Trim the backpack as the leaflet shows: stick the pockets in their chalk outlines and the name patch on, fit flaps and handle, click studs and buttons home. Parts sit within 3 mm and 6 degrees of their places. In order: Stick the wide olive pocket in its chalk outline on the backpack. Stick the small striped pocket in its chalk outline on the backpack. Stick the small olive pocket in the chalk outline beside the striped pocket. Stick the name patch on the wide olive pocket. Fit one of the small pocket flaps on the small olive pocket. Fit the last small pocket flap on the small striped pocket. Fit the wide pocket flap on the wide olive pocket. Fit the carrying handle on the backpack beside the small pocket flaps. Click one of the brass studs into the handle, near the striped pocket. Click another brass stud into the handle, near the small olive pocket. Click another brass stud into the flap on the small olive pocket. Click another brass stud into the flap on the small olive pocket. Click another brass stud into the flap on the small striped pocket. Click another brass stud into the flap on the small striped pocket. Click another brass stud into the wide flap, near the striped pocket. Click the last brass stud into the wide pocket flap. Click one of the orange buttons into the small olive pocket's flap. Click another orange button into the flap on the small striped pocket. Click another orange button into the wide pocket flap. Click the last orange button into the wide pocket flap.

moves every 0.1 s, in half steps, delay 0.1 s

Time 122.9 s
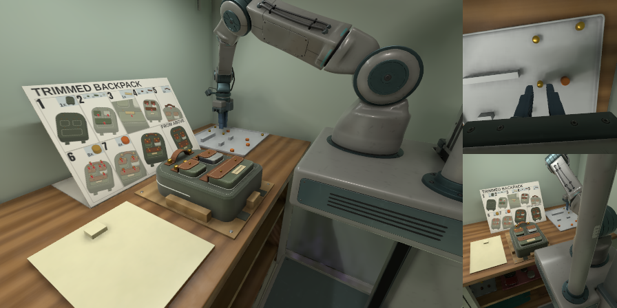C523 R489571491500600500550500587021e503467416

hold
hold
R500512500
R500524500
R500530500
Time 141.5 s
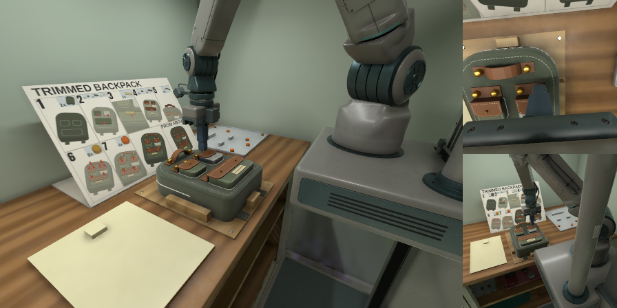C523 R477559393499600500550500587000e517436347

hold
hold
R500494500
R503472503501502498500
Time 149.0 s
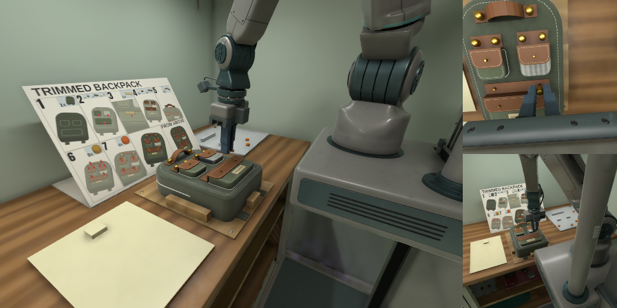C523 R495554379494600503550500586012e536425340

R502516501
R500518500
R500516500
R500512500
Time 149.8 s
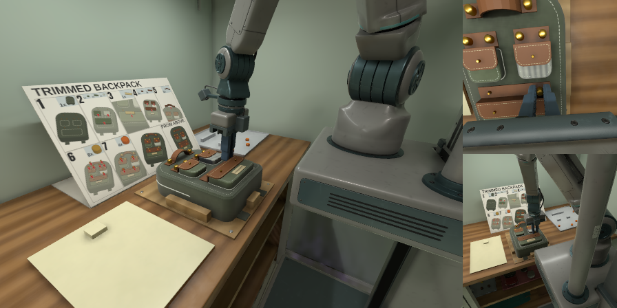C523 R495559379494600504550500586012e532427342

R499510502
R500506500
hold
hold
R500500500
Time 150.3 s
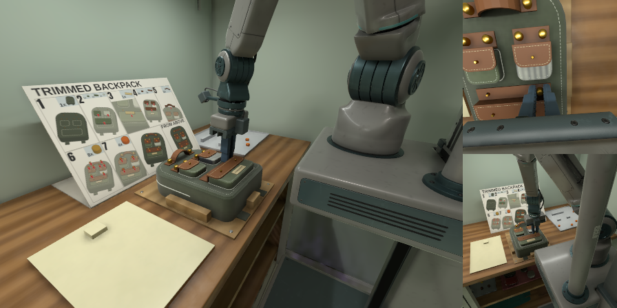C523 R495560379494600504550500586012e531428342

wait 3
R500500500500500500510
R500500500500500500507
hold
hold
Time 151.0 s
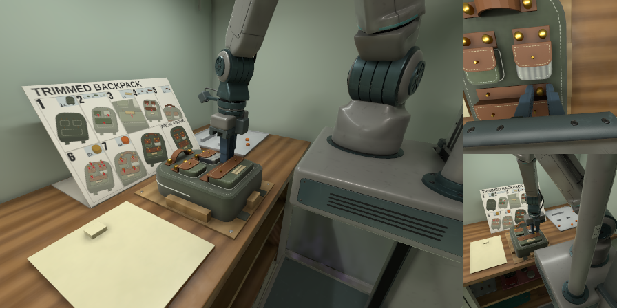C523 R495560379494600504550500586019e531428342

R500496500
R500486500497500497500
R500482500496500493500
R500488500497500491500
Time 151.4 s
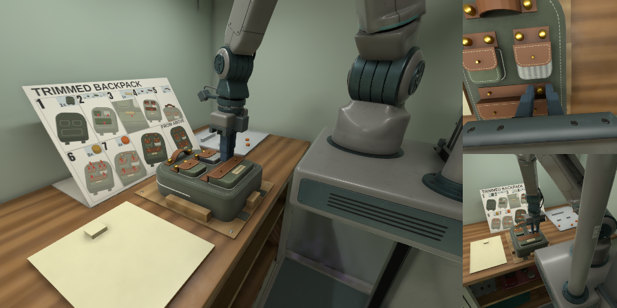C523 R495558379496600502550500586019e532427341

R502498501496500493500
hold
R501500502
hold
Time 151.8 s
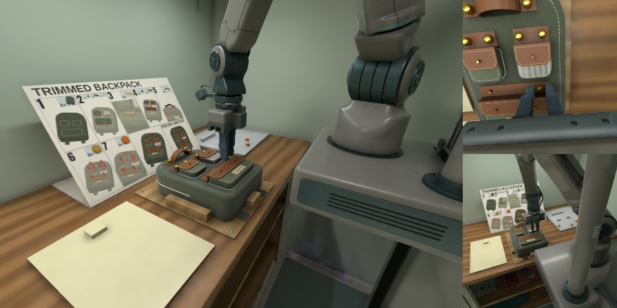C523 R495558379500600500550500586019e531428341

R500500500500500500482
hold
hold
hold
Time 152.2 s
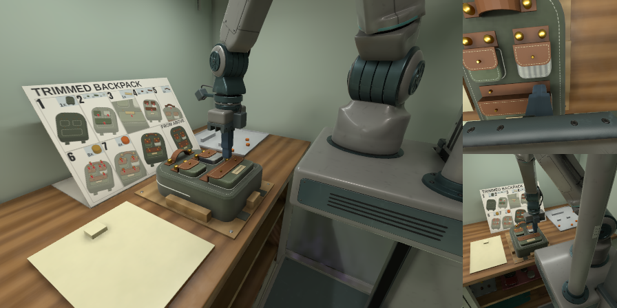C523 R495558379500600500550500586000e531428341

R500502500
R500508500
R500512500
R500514500
R500516500
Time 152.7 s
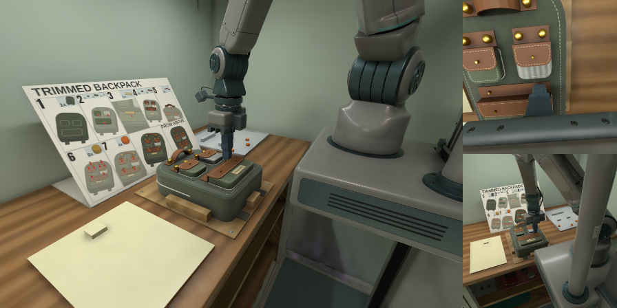C523 R495559379500600500550500586000e530428341

R500516500
hold
hold
R500494500
R499472504
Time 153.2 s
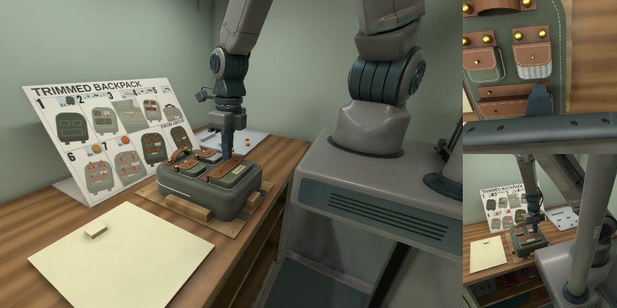C523 R495558379500600500550500586000e530428341

R498448520
R496440541e528478511
R490464572e494494525
R486492600e457510543
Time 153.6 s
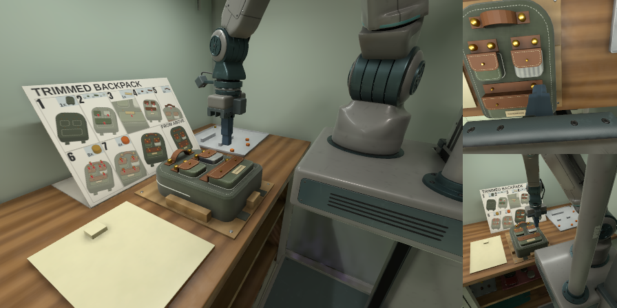C523 R494549387499600500550500586000e534424344

R486510615
R486514615500500500521
R488516614
R488518614
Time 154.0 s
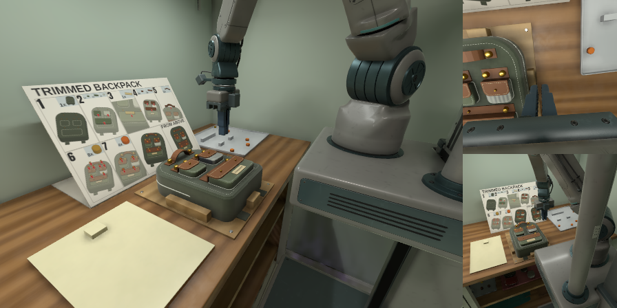C523 R491551411500600500550500586021e521429358

R486518615e444538568
R486516615e448542568
R486516613
R486518613
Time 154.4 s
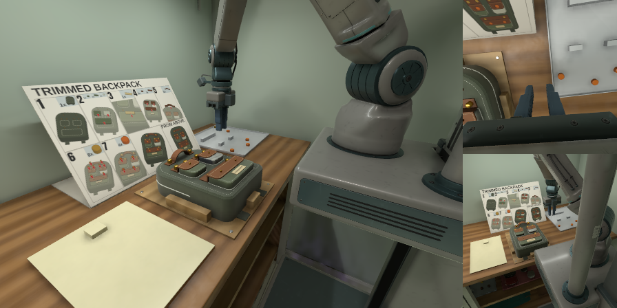C523 R488555435500600500550500586021e510438373

R486518613
R486516613
R486516613e472554577
R486518613e476558578
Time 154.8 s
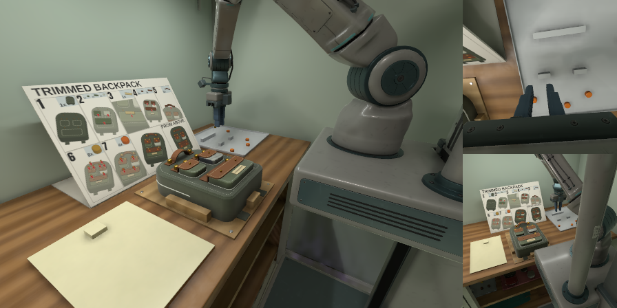C523 R486558459500600500550500586021e504448390

R484518612e484560581
R484516614e493562586
R484516614e499564585
R484518612e505568587
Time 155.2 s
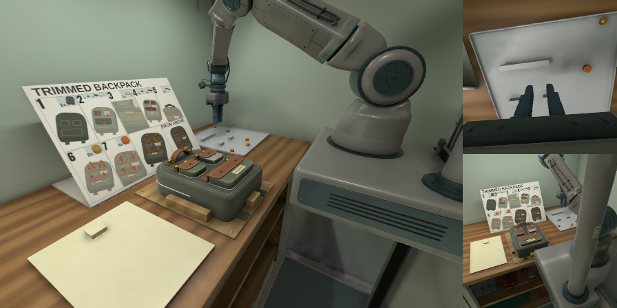C523 R483562483500600500550500586021e502462408

R486518613e512574591
R486518613e521580594
R485518610e530588593
R484520600
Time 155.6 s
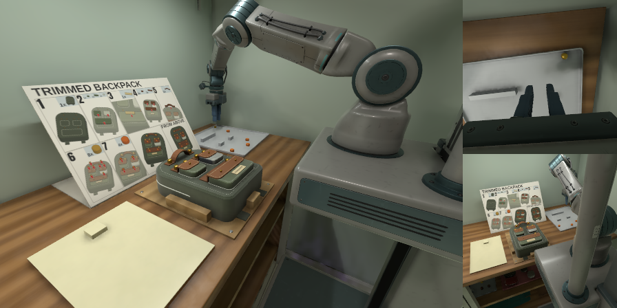C523 R480566507501600500550500586021e506479428

R489526572
R493528542
R495516515
R498504506
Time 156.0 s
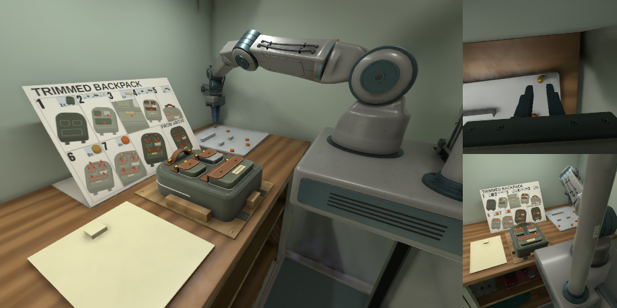C523 R479571518500600500550500586021e512492439

R500500500
hold
hold
R500510500
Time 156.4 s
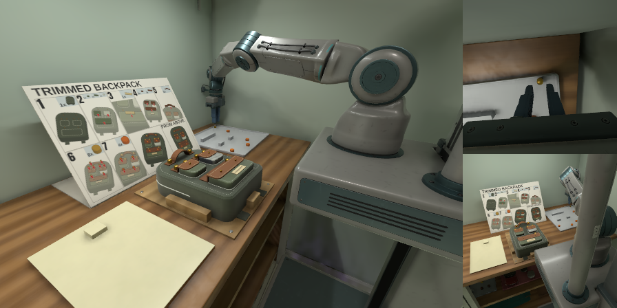C523 R479571518500600500550500586021e512491438

R502522501
R504530501
R502526501
R500520500
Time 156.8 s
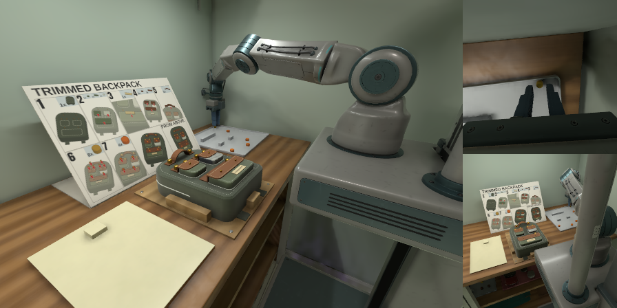C523 R479576518500600500550500586021e512494439

R500514500
R500510500
R498504501
hold
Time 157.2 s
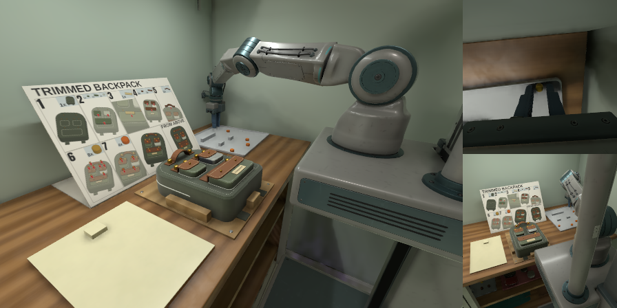C523 R479578518500600500550500586021e512496440

hold
hold
R500500500500500500479
hold
hold
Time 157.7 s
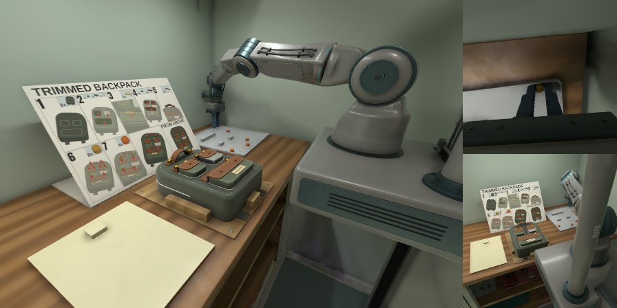C523 R479578518500600500550500586012e512496440

hold
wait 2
R500482500
R499464496500498500500
R499450477500488500500
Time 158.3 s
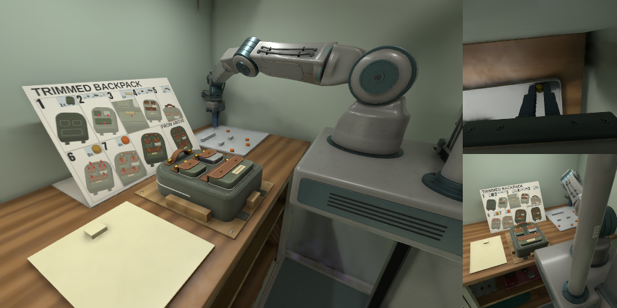C523 R478575518500600500550500587012e512494439

R501450450500474500500
R501458421500456500500e460408425
R505470401501444498500
R506478393501438498500
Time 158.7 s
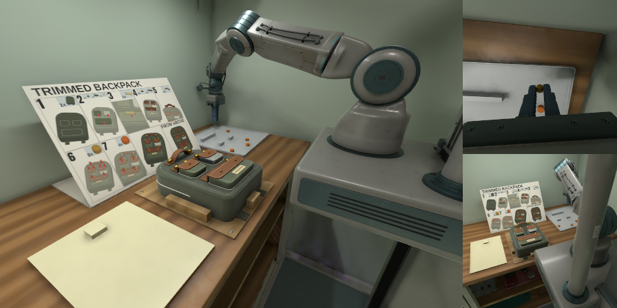C523 R479566503499600501523499597012e505475425

R504480390499436498500
R505482389498436499500
R504482390500436500500e505424428
R506480391500436500500
